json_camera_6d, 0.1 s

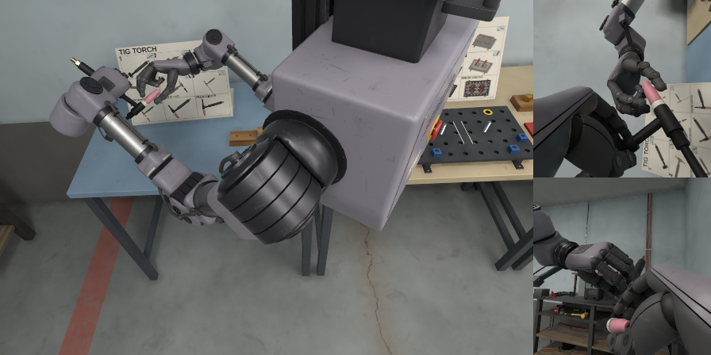R -324 -228 965, -46 89 5, -83 -40 -39, 25, tips 15 27 124, 22 67 126, 5 67 125, -11 40 66, -27 38 59. L -402 -232 936, -33 -14 93, -62 78 -10, 14, tips 15 -31 124, 22 -61 126, 5 -60 125, -12 -60 121, -30 -55 109. Base. Camera 1803, -7 -63 -78
{"right": {"position": [-0.324, -0.228, 0.965], "rotation": [0.327, 0.225, -0.918, -0.827, -0.402, -0.393], "gripper": 0.025, "thumb": [0.015, 0.027, 0.124], "index": [0.022, 0.067, 0.126], "middle": [0.005, 0.067, 0.125], "ring": [-0.011, 0.040, 0.066], "little": [-0.027, 0.038, 0.059]}, "left": {"position": [-0.402, -0.232, 0.936], "rotation": [0.710, 0.615, 0.343, -0.624, 0.775, -0.100], "gripper": 0.014, "thumb": [0.015, -0.031, 0.124], "index": [0.022, -0.061, 0.126], "middle": [0.005, -0.060, 0.125], "ring": [-0.012, -0.060, 0.121], "little": [-0.030, -0.055, 0.109]}, "base": [0.000, 0.000, 0.000]}

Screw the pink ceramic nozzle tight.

{"right": {"position": [-0.323, -0.227, 0.966], "rotation": [0.581, 0.512, -0.632, -0.614, -0.234, -0.754], "gripper": 0.025, "thumb": [0.015, 0.027, 0.124], "index": [0.022, 0.067, 0.126], "middle": [0.005, 0.067, 0.125], "ring": [-0.012, 0.040, 0.065], "little": [-0.027, 0.038, 0.059]}, "left": {"position": [-0.402, -0.233, 0.936], "rotation": [0.710, 0.615, 0.343, -0.623, 0.776, -0.100], "gripper": 0.000, "thumb": [0.021, -0.069, 0.105], "index": [0.020, -0.039, 0.116], "middle": [0.005, -0.048, 0.119], "ring": [-0.013, -0.056, 0.120], "little": [-0.030, -0.055, 0.109]}, "base": [0.000, 0.000, -0.001]}
